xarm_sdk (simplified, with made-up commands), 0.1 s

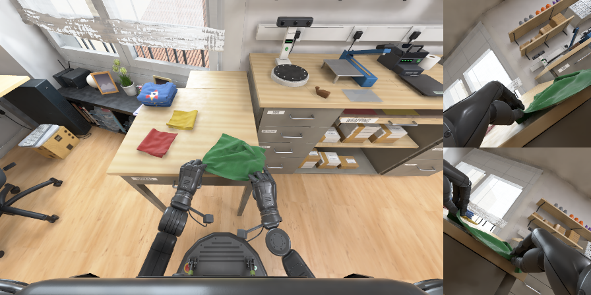R 366 -120 797, 82 13 -55, 55 5 83, 0, tips 14 41 125, 23 51 126, 3 50 125, -12 46 122, -28 88 110. L 407 75 812, 77 -22 -60, -59 13 -80, 0, tips 15 -41 125, 23 -51 126, 4 -48 125, -12 -47 122, -28 -49 109. Base. Head 0 49. Camera 100 0 1340, 61 0 -79, 0 -100 0
right.set_servo_cartesian([366.2, -119.9, 797.3, 123.5, -1.7, 97.7])
right.set_gripper_position(0)
right.move_thumb(13.6, 41.4, 124.9)
right.move_index(22.9, 50.9, 125.9)
right.move_middle(3.5, 50.1, 125.1)
right.move_ring(-12.2, 46.3, 121.8)
right.move_little(-27.8, 88.0, 109.6)
left.set_servo_cartesian([406.8, 74.9, 811.9, -126.8, -1.7, -104.5])
left.set_gripper_position(0)
left.move_thumb(15.4, -41.4, 125.0)
left.move_index(23.3, -50.5, 125.8)
left.move_middle(3.8, -47.8, 125.3)
left.move_ring(-12.5, -46.6, 122.0)
left.move_little(-27.9, -49.0, 109.2)
base.move(0.0, 0.0, 0.0)
head.move(0.0, 48.7)

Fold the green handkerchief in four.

right.set_servo_cartesian([368.1, -122.3, 800.4, 121.9, -1.9, 106.2])
right.move_thumb(16.9, 63.9, 116.0)
right.move_index(19.7, 36.8, 120.1)
right.move_middle(4.3, 44.5, 122.2)
right.move_ring(-12.2, 47.4, 121.7)
right.move_little(-27.8, 89.4, 108.8)
left.set_servo_cartesian([407.0, 73.5, 814.7, -126.8, -1.7, -104.5])
left.move_thumb(17.0, -63.9, 115.6)
left.move_index(19.7, -36.5, 119.8)
left.move_middle(4.6, -42.5, 122.3)
left.move_little(-27.8, -49.6, 109.2)
